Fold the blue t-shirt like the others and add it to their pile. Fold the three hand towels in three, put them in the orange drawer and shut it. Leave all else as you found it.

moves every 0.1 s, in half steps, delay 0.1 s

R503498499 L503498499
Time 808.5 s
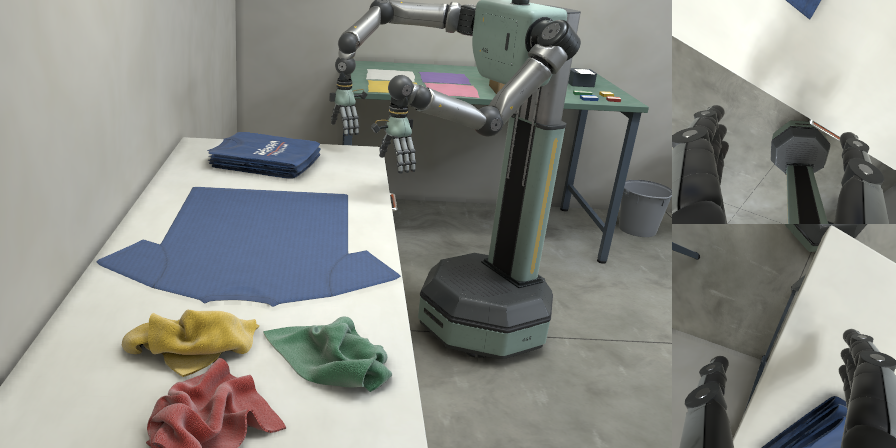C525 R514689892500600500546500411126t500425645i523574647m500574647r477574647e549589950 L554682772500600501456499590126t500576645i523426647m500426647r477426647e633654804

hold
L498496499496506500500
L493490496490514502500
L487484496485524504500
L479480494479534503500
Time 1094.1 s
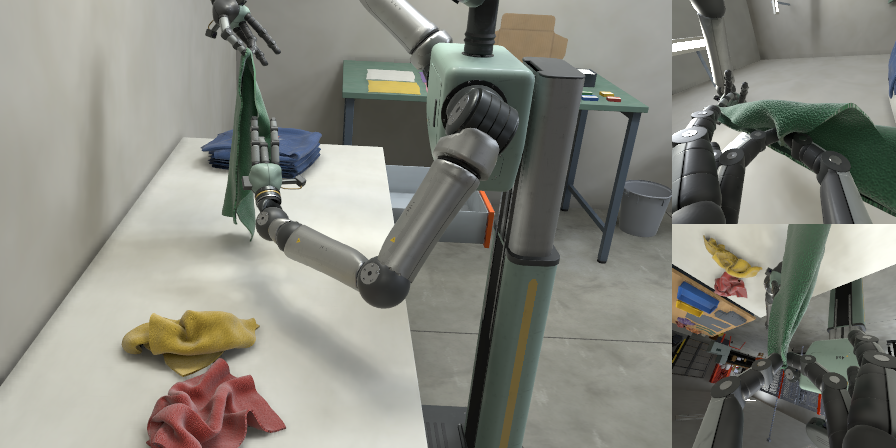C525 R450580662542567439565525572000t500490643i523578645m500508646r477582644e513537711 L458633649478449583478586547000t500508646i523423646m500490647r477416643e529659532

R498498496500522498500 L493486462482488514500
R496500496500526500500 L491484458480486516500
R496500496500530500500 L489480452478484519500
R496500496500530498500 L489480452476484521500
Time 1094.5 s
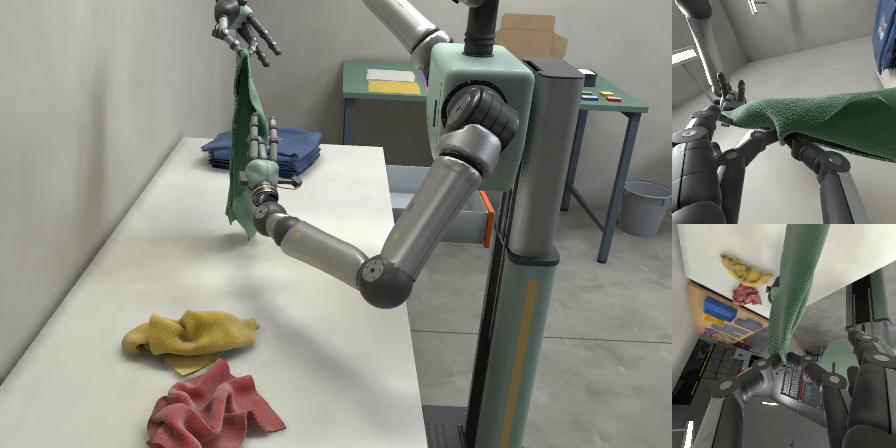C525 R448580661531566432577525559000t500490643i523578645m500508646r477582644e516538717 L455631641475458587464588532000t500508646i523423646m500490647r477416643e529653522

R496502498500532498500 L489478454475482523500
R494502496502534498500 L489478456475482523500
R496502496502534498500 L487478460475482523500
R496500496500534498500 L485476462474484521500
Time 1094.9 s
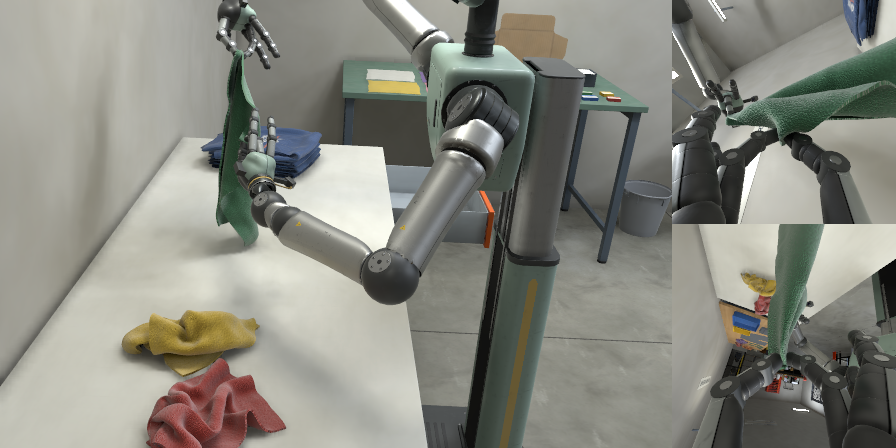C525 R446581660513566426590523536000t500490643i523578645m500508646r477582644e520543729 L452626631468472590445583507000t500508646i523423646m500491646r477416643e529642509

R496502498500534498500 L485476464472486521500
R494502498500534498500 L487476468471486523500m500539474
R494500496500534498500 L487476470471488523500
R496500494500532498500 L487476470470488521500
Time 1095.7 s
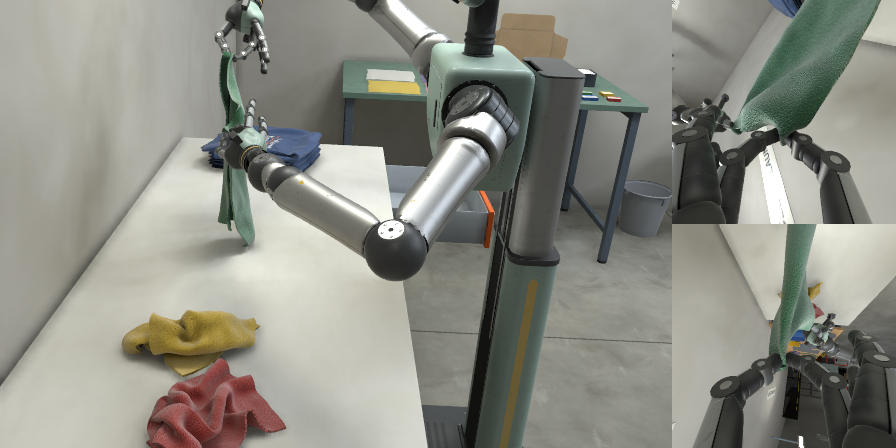C525 R442582658479566428598520491000t500489644i523578645m500508646r477582644e526552743 L445618618456498590426557465000t500508646i523423646m500491646r477416643e529625497

R494500494500534498500 L489472478471490523500e494460486
R494502494500534496500 L487470476470488521500e492458488
R496500494498532498500 L487472478470488521500
R496500496496534498500 L487470478471488523500
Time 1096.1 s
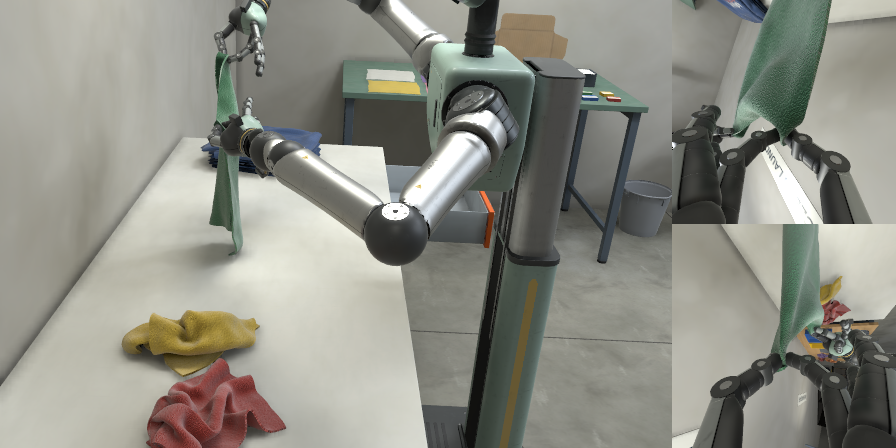C525 R440583658463567435592518467000t500489644i523578645m500507646r477582644e528554746 L441612613448508585422535448000t500508646i523423646m500491646r477416643e528617494

R494502496496534496500 L490470480469488523500
R494502496496534496500 L490470482468488521500
R494502494496532498500 L488470482468492513500
R494502494496532498500 L488466482464494507500
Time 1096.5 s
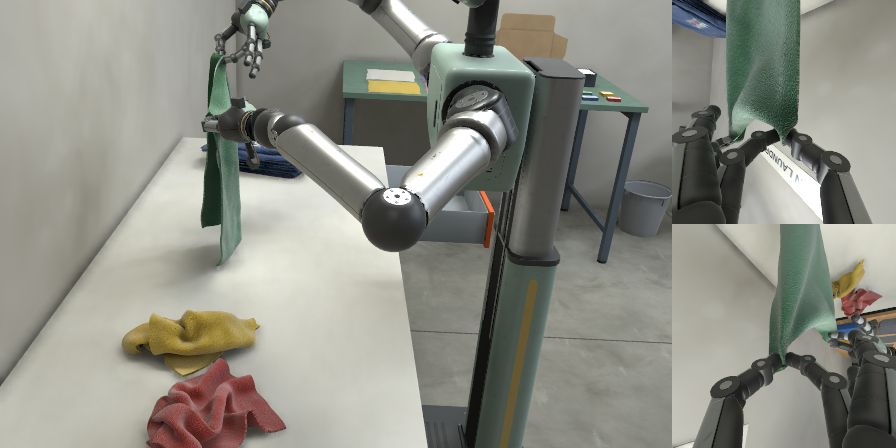C525 R437583657449566444581515444000t500489644i523578645m500507646r477582644e529555746 L438607609439518577423509437000t500508646i523423646m500491646r477416643e526610493

R494502494496534496500 L490466484462494505500
R494502494498534496500 L490466484462496505500
R494502494498534498500m500464475 L490466484462496503500
R494502494496532498500 L490464484462496503500
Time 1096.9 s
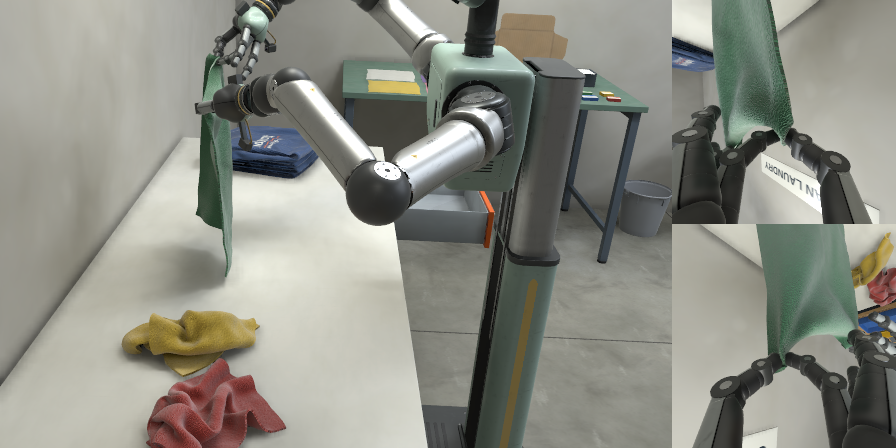C525 R435584656438566456565511425000t500489644i523578645m500507646r477582644e527552744 L435600605435535568425488435000t500507646i523423646m500491646r477416643e520600495

R494502494496532498500 L490464488462496503500
R494504494496532496500 L490466490462494503500
R494502494498530498500e483474464 L492468490466494503500
R496502496498528498500 L492468490468496503500e473438535
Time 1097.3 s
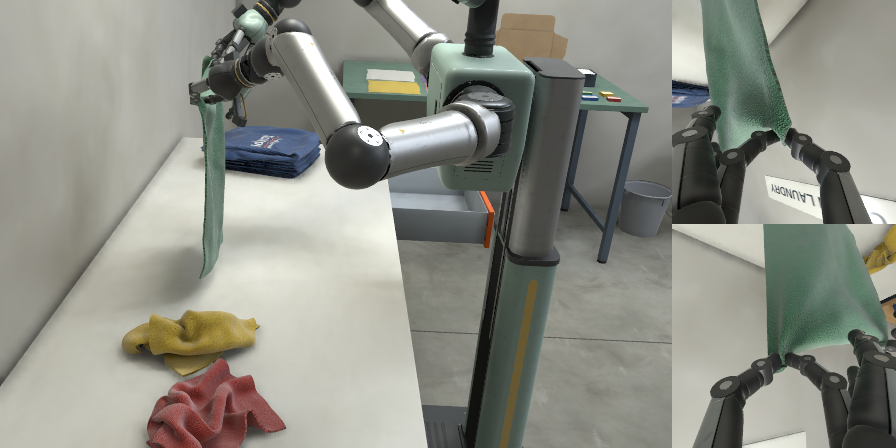C525 R433585655431566470546507411000t500489644i523578645m500507646r477582644e524549738 L432594602432550553428468439000t500507646i523423646m500491646r477416643e511588502

R498502496498524498500 L494472492472496501500e481436530
R498500496498522498500 L498474494476496501500e489438526
R498500498498518498500 L498480494480498502500e493448524
R498500498498514498500e495482476 L496484494482498502500e494460520
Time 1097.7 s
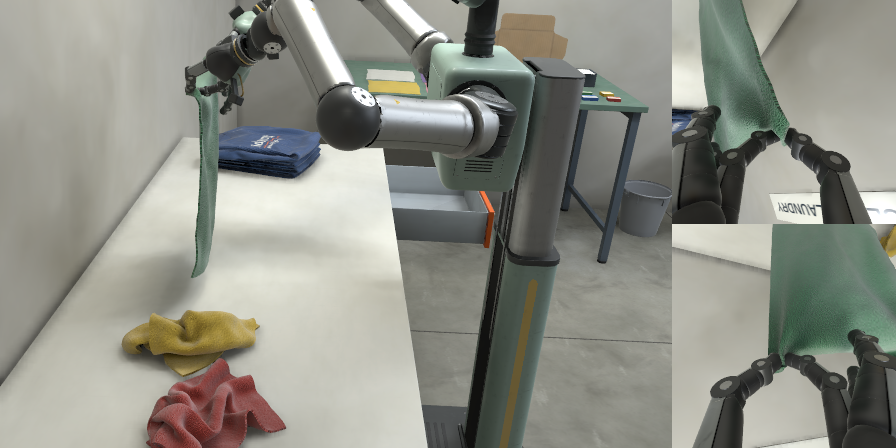C525 R431586654428566481530505405000t500489644i523578645m500507646r477582644e521544731 L430588601430559541430455445000t500507646i523423646m500491646r477416643e507575508

R498500500500512500500 L498486496486498502500e496464518
R500500502500510500500 L500488496490498500500e498472514
L502492498494498500500
hold
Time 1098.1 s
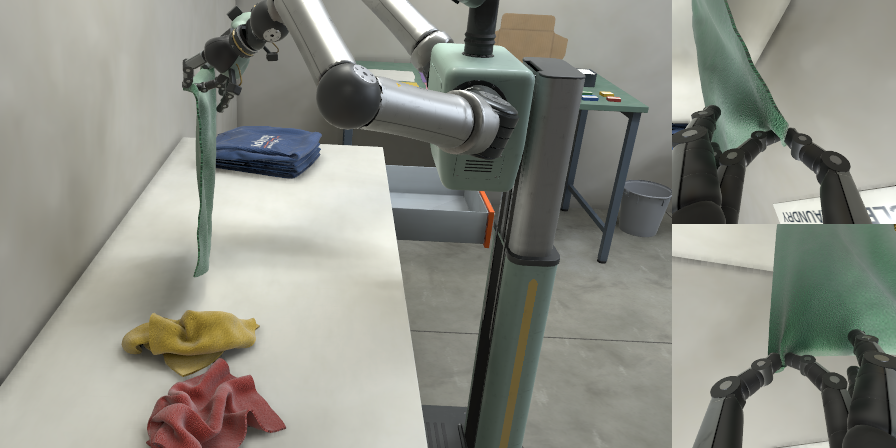C525 R431586653427567486522504403000t500489644i523578645m500507646r477582644e520541727 L429586600429561535431450449000t500507646i523423646m500491646r477416643e507567511

R502498504
hold
hold
hold
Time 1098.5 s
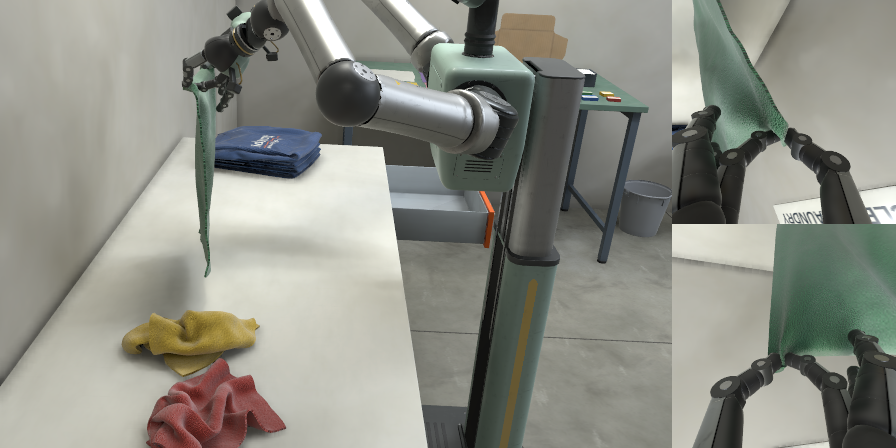C525 R430586653427567486522504403000t500489644i523578645m500507646r477582644e520541727 L429586600429562535431449449000t500507646i523423646m500491646r477416643e507566512

L504498498
hold
hold
hold
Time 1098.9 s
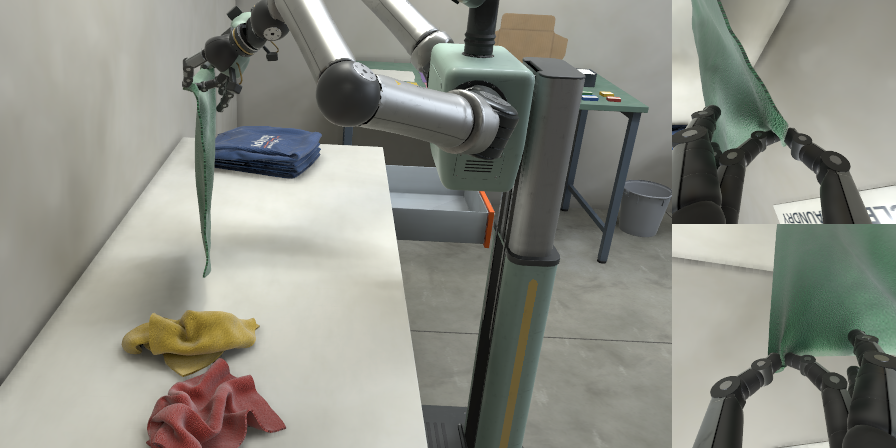C525 R430586653427567486522504403000t500489644i523578645m500507646r477582644e520541727 L429586600429562535431449449000t500507646i523423646m500491646r477416643e507566512

hold
hold
hold
hold
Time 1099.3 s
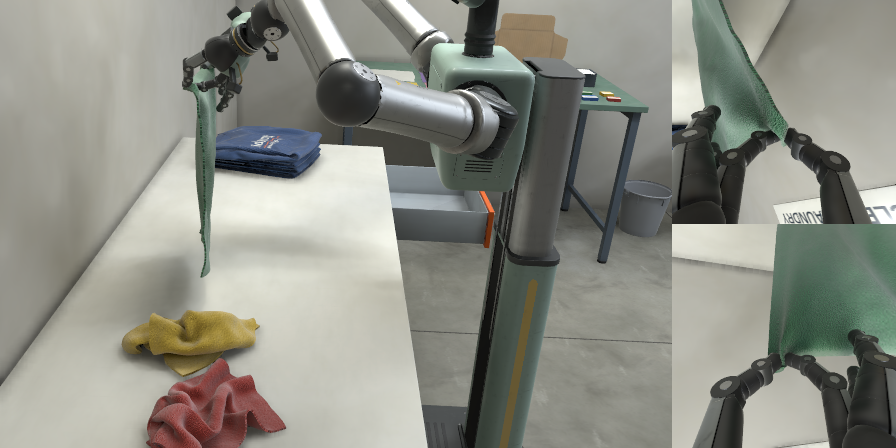C525 R430586653427567486522504403000t500489644i523578645m500507646r477582644e520541727 L429586600429562535431449449000t500507646i523423646m500491646r477416643e507566512

hold
hold
hold
hold
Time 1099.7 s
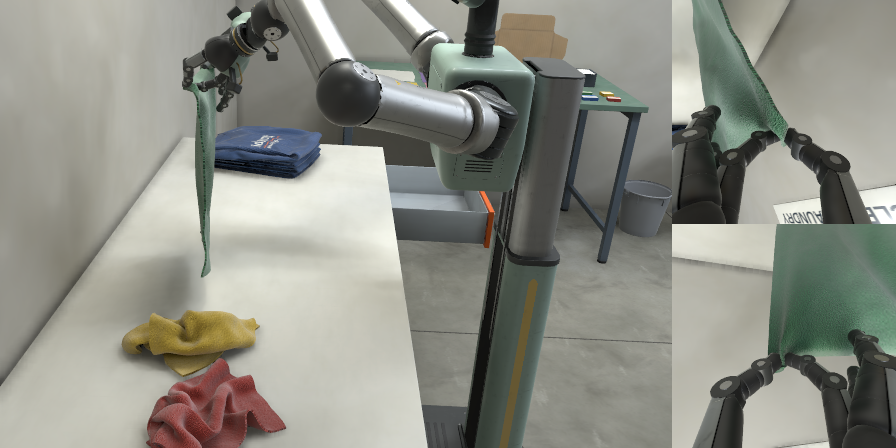C525 R430586653427567486522504403000t500489644i523578645m500507646r477582644e520541727 L429586600429561535431449449000t500507646i523423646m500491646r477416643e507566512

hold
hold
hold
R498502504 L498502498
R492504502 L492504500502496498500e500494502
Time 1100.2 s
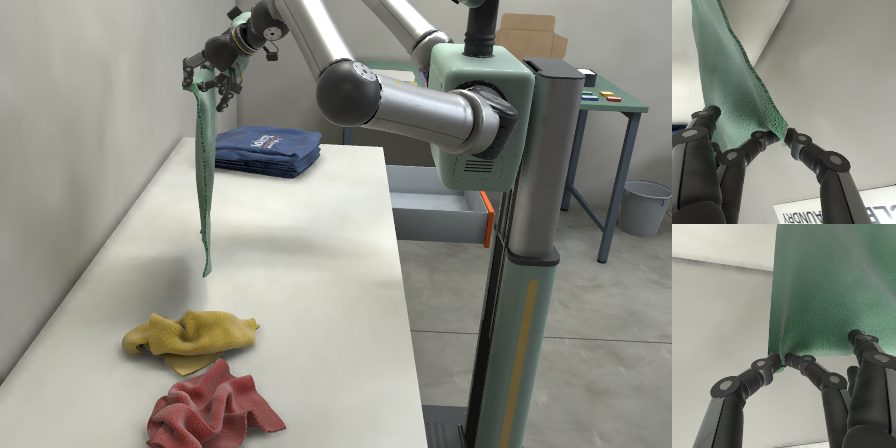C525 R430586653427567486522504403000t500489644i523578645m500507646r477582644e520541727 L429586600429561535431449449000t500507646i523423646m500491646r477416643e507566512

R486506502 L486506500504494498500e500488506
R482506504 L482504500504494498500e498492506
R480508502 L482508500504492498500e492500510
R480510500 L480510500506490496500e488504512
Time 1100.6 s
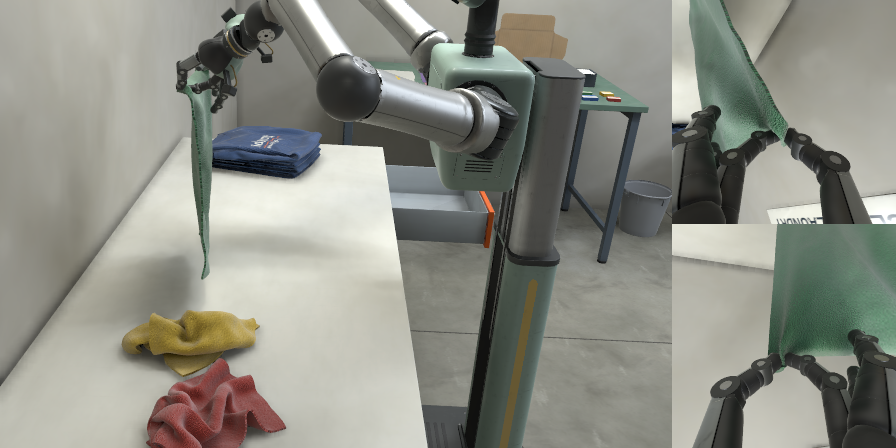C525 R427587653427567486522504403000t500489644i523578645m500507646r477582644e519542726 L425588600429562533432452445000t500507646i523423646m500491646r477416643e507565513

R480514498 L480514500508488496500
R480516498 L480514500508486496500
R482518500 L482518500508486496500
R486520500 L486520500510484494500
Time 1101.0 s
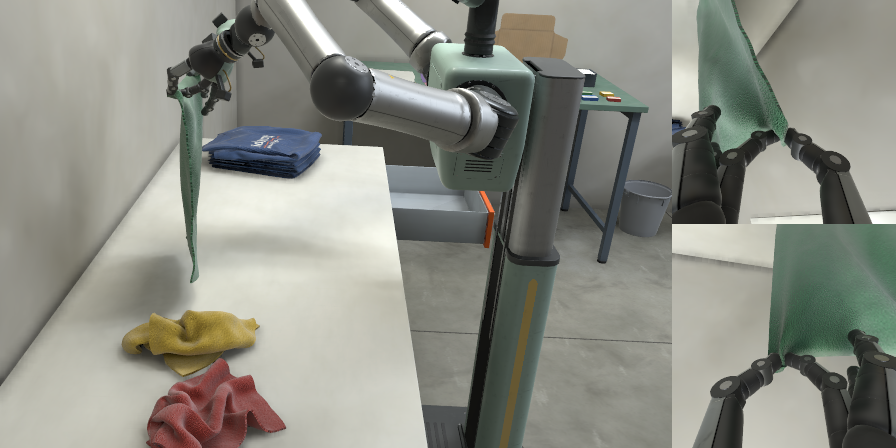C525 R422591653427567486522504403000t500489644i523578645m500507646r477582644e516543724 L420591600428563530436457436000t500507646i523423646m500491646r477416643e505565516

R490522498 L492520500510482494500
R496522498 L496522500510482494500
R506524500500500498500 L504524500510484494500e496498506
R514526500 L514526500508484494500e504486502
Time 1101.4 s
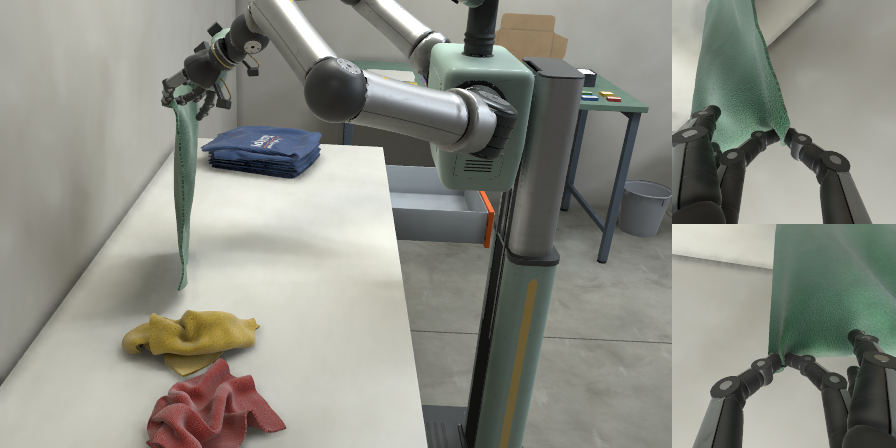C525 R419596653427567486522504403000t500489644i523578645m500507645r477582644e513546724 L418596600428565525443465426000t500507646i523423646m500491646r477416643e502567518

R526526497502500498500 L528526499508486494500e508482498
R538530497502500496500 L538528499510486492500e510484496
R546530495500500496500 L546530497510484492500e510486494
R548532495500502496500 L548532495508486492500e510484496
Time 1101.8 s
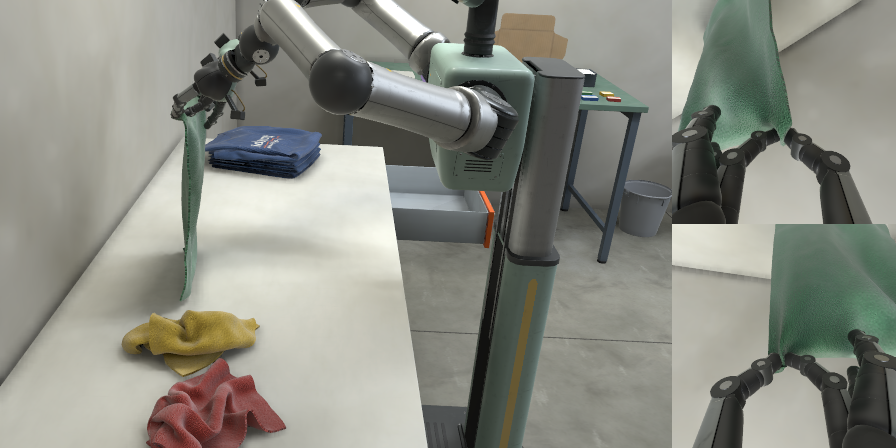C525 R425603652429569487522504403000t500489644i523578645m500507646r477582644e513547725 L424603600429567522450474417000t500507646i523423646m500491646r477416643e504563517

R546532497502502496500 L546532495508486492500e508486498
R544534495502500494500 L544534497508486492500e508488496
R544534495502500494500 L544534497506488492500e508484500
R544536497502500494500 L544534497504490490500e510480500
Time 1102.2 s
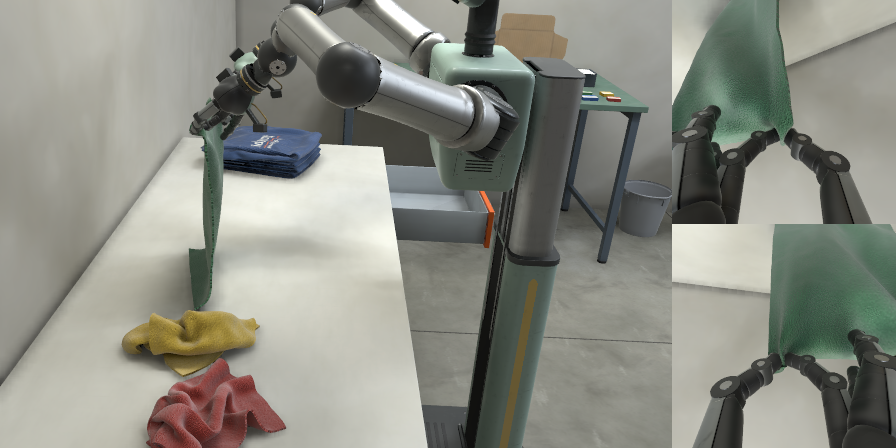C525 R435610651431571487522504403000t500489644i523578645m500507646r477582644e514548726 L434610599431570518458481411000t500507645i523423646m500491646r477416643e507560516

R546536497500500494500 L546534497504492490500e508482502
R546536495500500492500 L546536497506490490500e504492500
R546538495502500492500 L546538497506490490500e498502500
R546540495502500494500 L546540497504492490500e500496502
